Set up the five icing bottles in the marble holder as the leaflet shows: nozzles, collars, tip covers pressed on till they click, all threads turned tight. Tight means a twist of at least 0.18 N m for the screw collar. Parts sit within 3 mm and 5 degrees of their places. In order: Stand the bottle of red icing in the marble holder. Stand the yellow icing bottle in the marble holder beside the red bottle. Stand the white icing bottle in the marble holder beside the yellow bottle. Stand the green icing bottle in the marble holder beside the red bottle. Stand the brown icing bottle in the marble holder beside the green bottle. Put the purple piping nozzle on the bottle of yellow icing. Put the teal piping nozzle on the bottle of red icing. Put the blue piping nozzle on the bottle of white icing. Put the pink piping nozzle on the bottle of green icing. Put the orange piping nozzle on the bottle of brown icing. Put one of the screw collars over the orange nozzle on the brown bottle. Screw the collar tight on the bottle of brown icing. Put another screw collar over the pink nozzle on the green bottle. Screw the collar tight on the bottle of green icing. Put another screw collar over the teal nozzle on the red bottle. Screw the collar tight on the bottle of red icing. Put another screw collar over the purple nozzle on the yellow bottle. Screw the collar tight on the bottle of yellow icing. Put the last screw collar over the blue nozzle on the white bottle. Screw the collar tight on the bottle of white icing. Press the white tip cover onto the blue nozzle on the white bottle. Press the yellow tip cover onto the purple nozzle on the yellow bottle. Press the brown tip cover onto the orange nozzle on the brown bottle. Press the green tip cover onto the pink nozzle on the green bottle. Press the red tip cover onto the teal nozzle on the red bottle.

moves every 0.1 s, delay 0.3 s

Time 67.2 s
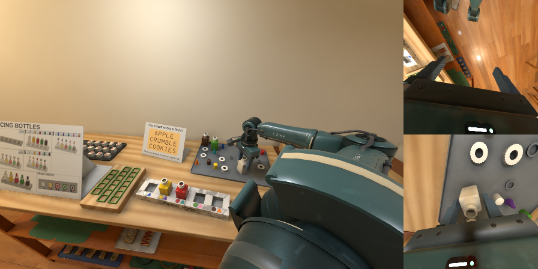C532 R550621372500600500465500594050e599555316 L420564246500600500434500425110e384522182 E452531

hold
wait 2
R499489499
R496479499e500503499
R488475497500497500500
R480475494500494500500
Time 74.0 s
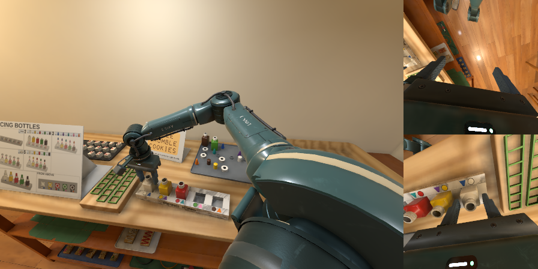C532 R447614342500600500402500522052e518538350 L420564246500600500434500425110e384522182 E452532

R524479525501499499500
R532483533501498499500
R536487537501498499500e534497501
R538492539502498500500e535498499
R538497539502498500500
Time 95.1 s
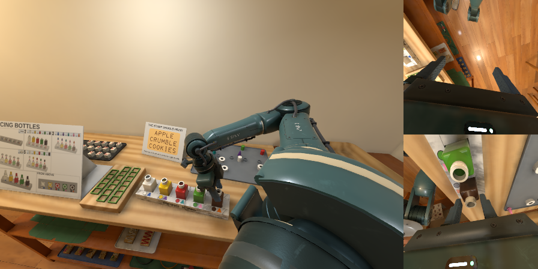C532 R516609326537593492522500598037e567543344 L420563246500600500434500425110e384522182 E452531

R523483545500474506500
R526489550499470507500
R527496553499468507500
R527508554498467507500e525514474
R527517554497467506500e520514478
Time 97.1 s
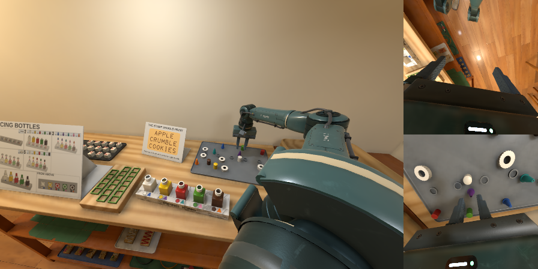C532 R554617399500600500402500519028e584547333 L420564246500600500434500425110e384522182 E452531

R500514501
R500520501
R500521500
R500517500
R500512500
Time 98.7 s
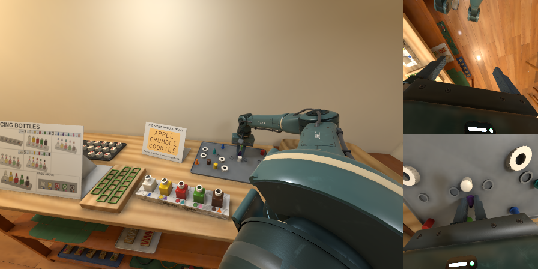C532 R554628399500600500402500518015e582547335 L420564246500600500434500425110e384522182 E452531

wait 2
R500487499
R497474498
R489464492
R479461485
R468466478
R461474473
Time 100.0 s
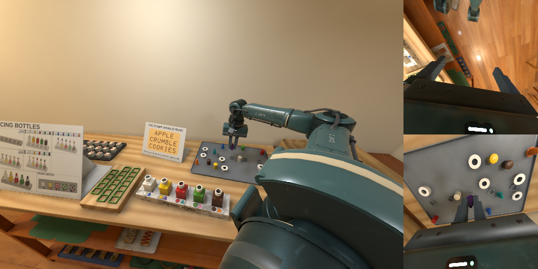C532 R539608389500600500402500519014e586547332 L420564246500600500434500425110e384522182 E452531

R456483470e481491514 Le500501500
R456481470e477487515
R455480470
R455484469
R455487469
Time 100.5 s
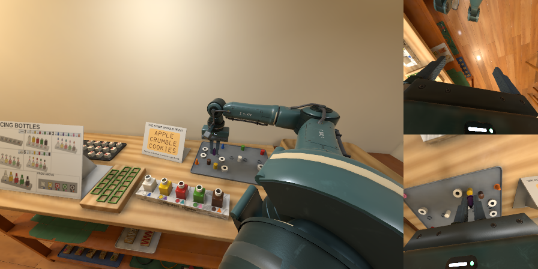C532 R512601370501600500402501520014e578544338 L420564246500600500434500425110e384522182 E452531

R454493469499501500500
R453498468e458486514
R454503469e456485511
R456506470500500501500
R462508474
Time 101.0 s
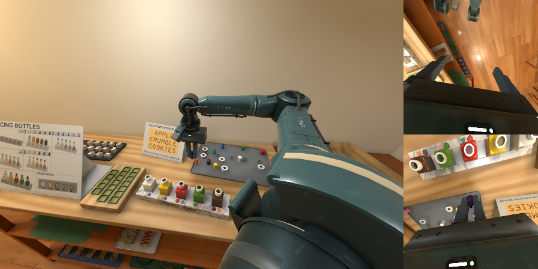C532 R487593354501600500402501521014e561536346 L420564246500600500434500425110e384522182 E452531

R470511480
R481514488
R490515494
R497510498
hold
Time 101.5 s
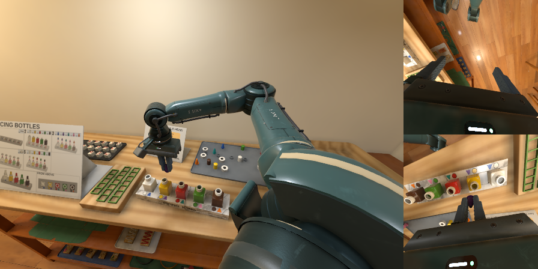C532 R468596340501600500402501521014e539532350 L420563246500600500434500425110e384522182 E452531

R500500500
hold
R500500500
R500501500500501500500
R500503500
R500505500
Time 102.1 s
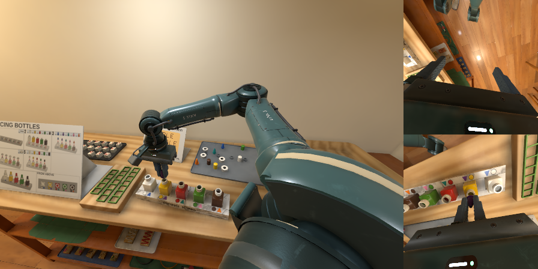C532 R464601338501600500402500521014e536533351 L420563246500600500434500425110e384522182 E452531

R500506500
R500506500
R500506500
R500506500
R500506500
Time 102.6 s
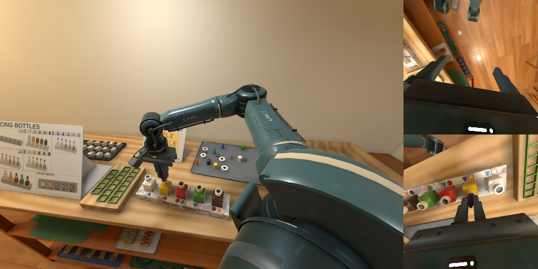C532 R464603338501600500402500522014e536534351 L420563246500600500434500425110e384522182 E452531

R500505500
R500505500
R500505500
hold
hold
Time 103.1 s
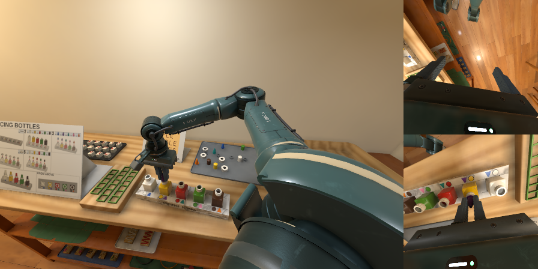C532 R464606338501600500402500522014e535535351 L420563246500600500434500425110e384522182 E452531

R500500500
hold
hold
hold
R500500500500500500512
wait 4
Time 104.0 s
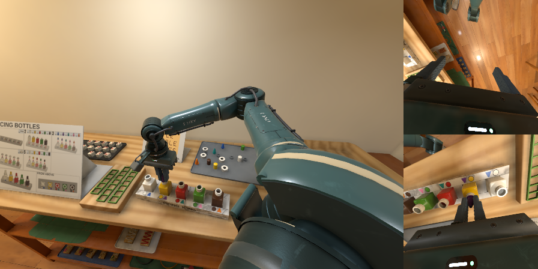C532 R464606338500600500402500522014e535535351 L420563246500600500434500425110e384522182 E452531

hold
R500490500
R501479501
R505476505500499500503
R510479511
R518483522500499500500
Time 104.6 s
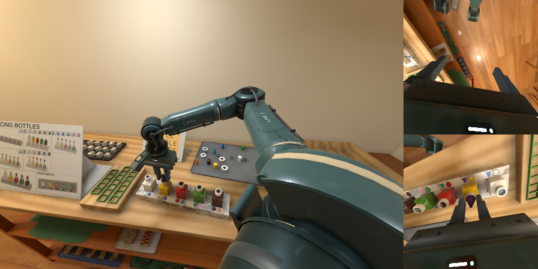C532 R464606338501600500402501522026e535535351 L420563246500600500434500425110e384522182 E452531

R525486531500498500500
R530490538500498500500
R533494542500498500500
R535502543500497500500e530504493
R535509542500497500497
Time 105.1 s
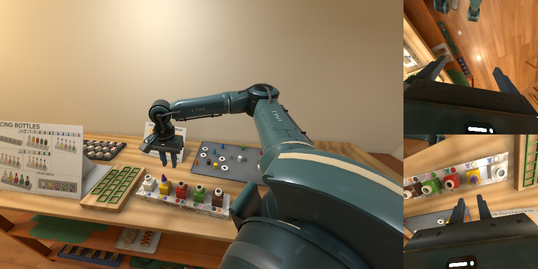C532 R471594347500600500402500520029e545533350 L420563246500600500434500425110e384522182 E452531

R533516541501498499500
R532522540501498499500
R532521540500498500500
R533517540500498500500
R534512542501497500500
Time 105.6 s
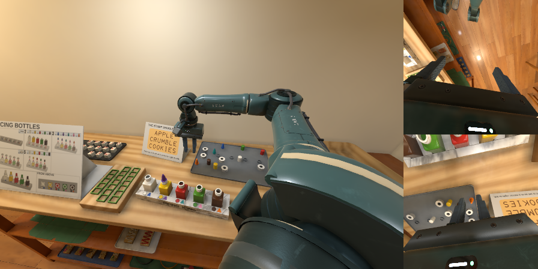C532 R489597369500600500401500515026e560537347 L420563246500600500434500425110e384522182 E452531

R534508542501497500500
R533510541500498500500
R530514538500498500503
R523518530501498499500
R517520522e491501503
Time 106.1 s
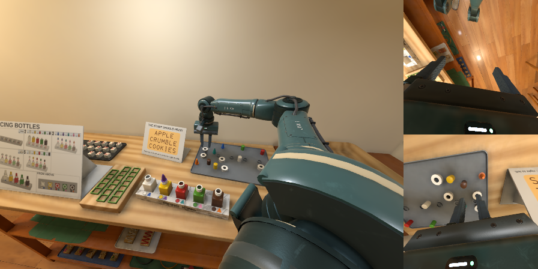C532 R507605391500600500401500511026e565541345 L420563246500600500434500425110e384522182 E452531

R509520512501499500500
R503518505
R501512501
hold
hold
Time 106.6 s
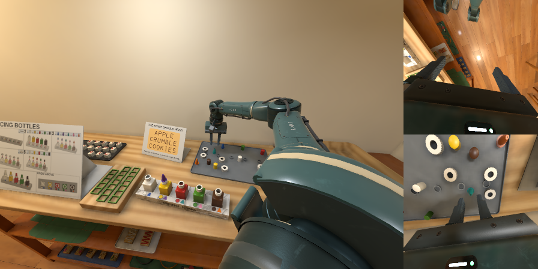C532 R518613405501600500400501508029e561543347 L420563246500600500434500425110e384522182 E452531

hold
R499507500
R499514500
R500519500
R500520500
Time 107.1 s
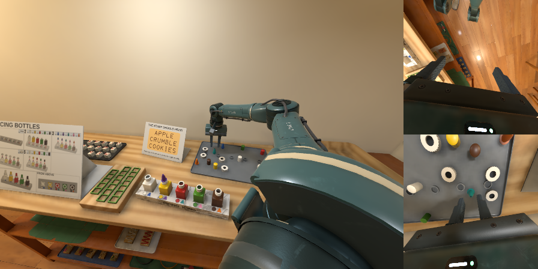C532 R518617406500600500400500508029e561544347 L420563246500600500434500425110e384522182 E452531

R500517500
R500512500
R500507500
R500504500
hold
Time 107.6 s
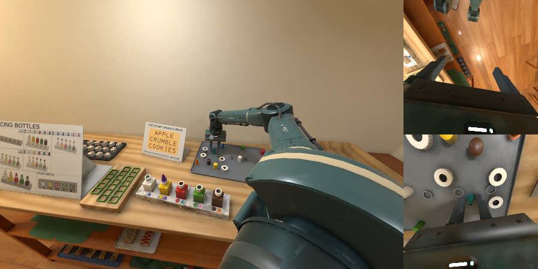C532 R518627406501600500400501508029e558546348 L420563246500600500434500425110e384522182 E452531

hold
hold
R500500500500500500472
hold
hold
hold
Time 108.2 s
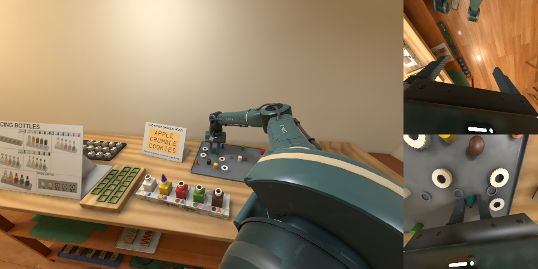C532 R518628406501600500400501508029e558547348 L420563246500600500434500425110e384522182 E452531

hold
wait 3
R499487499
R498474496
R493463487
R489461477
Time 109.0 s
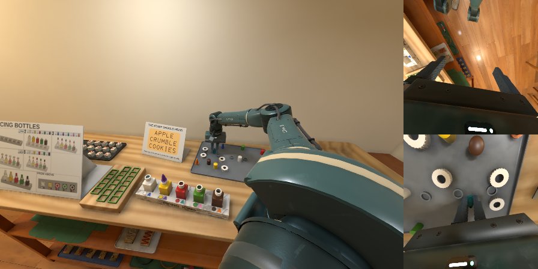C532 R518628406501600500400501508014e558547348 L420563246500600500434500425110e384522182 E452531

R482465467
R479474458499501499500
R476483454
R475489452499501500500
R475484454e502494498
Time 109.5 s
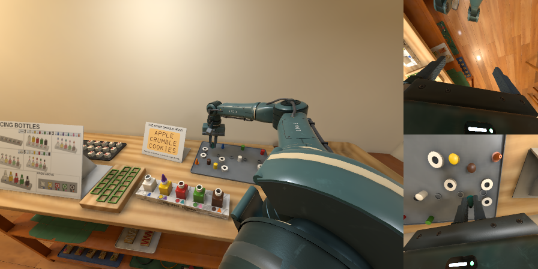C532 R513611396500600501400500508014e566543345 L420563246500600500434500425110e384522182 E452531

R477477456
R478471458
R478472458499501500500
R477482457
R476493455
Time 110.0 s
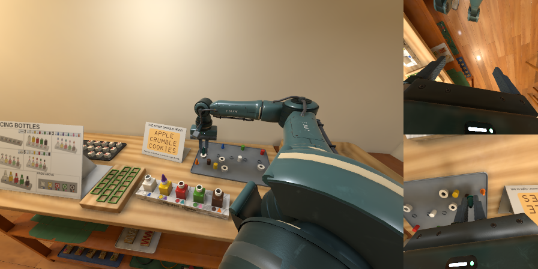C532 R501601372500600501400500509014e569541343 L420563246500600500434500425110e384522182 E452531

R475502453
R475506453499501500500e478490508
R478509460
R483511468
R489515479
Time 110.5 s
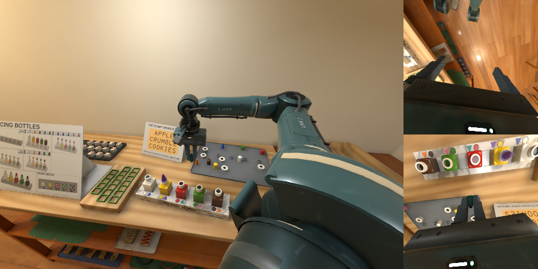C532 R488593349501600500401501510014e562538346 L420563246500600500434500425110e384522182 E452531

R494515490
R498510496
hold
hold
hold
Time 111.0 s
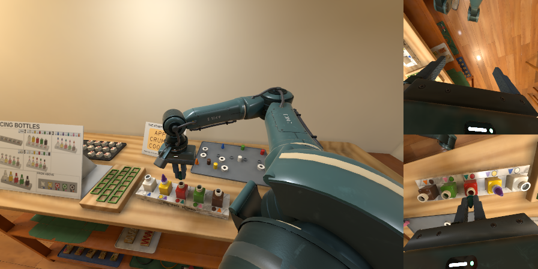C532 R481599334501600500401501511014e553536349 L420563246500600500434500425110e384522182 E452531

R499501501
R500502501501500501500
R500504501
R500505500
R500506500
R500506500
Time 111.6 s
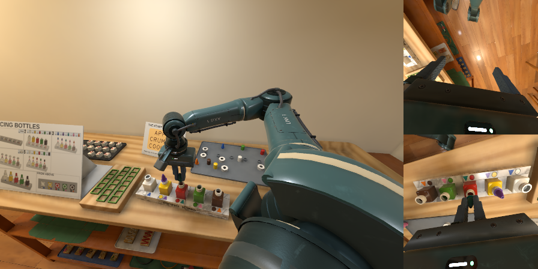C532 R480601334500600500401500511014e553536349 L420563246500600500434500425110e384522182 E452531

R500506500
R500506500
R500506500
R500505500
R500505500
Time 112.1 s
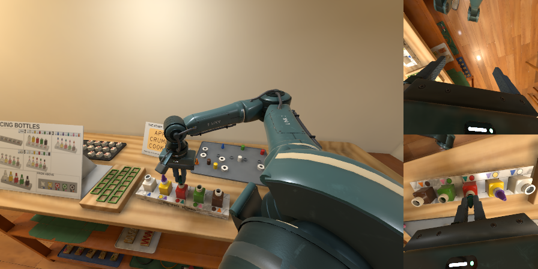C532 R480604334500600500401500511014e553537349 L420563246500600500434500425110e384522182 E452531

R500504500
hold
hold
R500501500500500500511
hold
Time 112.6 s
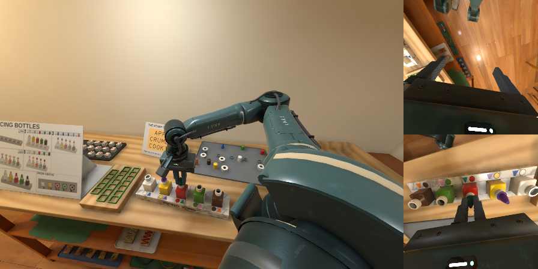C532 R480606334500600501401500511014e552538349 L420563246500600500434500425110e384522182 E452531

R500501500
hold
hold
hold
R500490500
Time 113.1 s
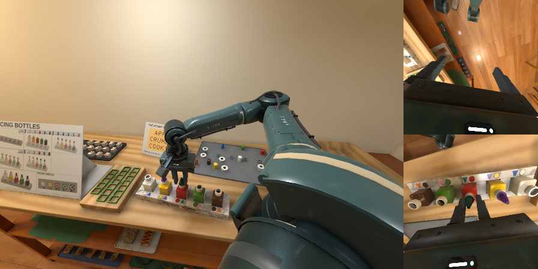C532 R480606334500600501401500511024e552538349 L420563246500600500434500425110e384522182 E452531

R501479501500500500504
R504476506
R508479512
R514482524501500499500
R520486534
R526490541501501499500
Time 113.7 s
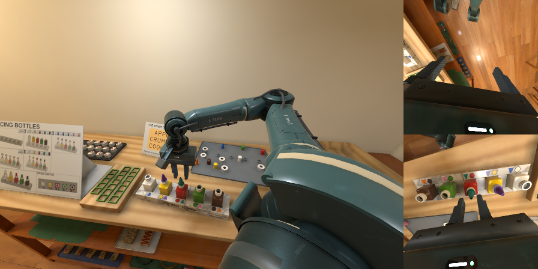C532 R482599336500600501401500511028e554536349 L420563246500600500434500425110e384522182 E452531

R529494545502501500500
R530499547502500500500
R529504547502500499500e518504491
R529510546502500499500
R528514546502500499496
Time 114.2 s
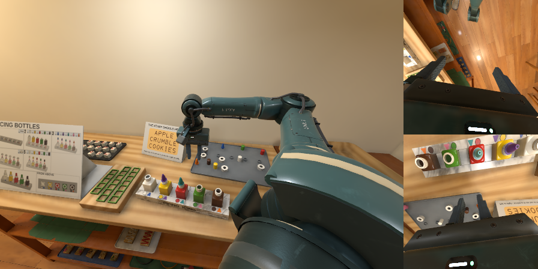C532 R492593353500600502401500512028e566539344 L420563246500600500434500425110e384522182 E452531

R528518545502500499500
R527518545
R528515545502501500500
R529511546503501500500
R529507547
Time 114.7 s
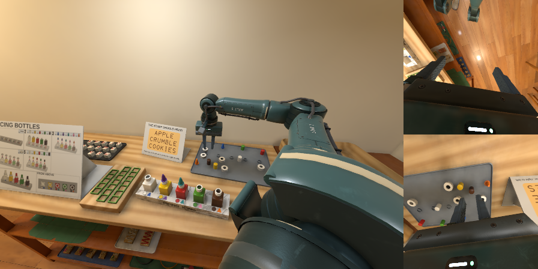C532 R509600380501600505401501512024e573542341 L420563246500600500434500425110e384522182 E452531

R528506547502500500500
R526510545502500499500e484496507
R523514541502500499504
R518517533
R514521523502500500500
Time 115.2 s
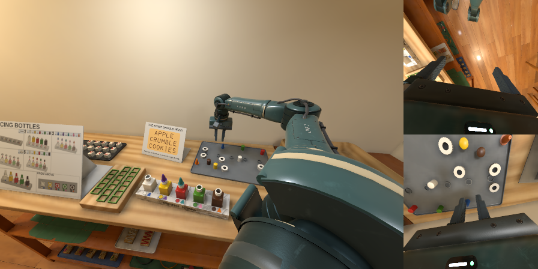C532 R525605405502600508401501512024e571543342 L420563246500600500434500425110e384522182 E452531

R507521514
R503519506
R499511502
hold
hold
